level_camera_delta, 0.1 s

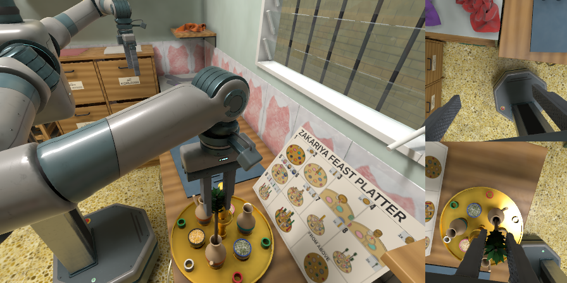R 9 380 298, 0 100 0, -93 0 -37, 33. L -400 308 1081, 0 100 0, 51 0 -86, 128. Base. Camera 633, 0 57 82, 100 0 0

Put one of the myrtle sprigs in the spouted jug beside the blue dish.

R499534500500500499494 L500500500500500500500 B500500500
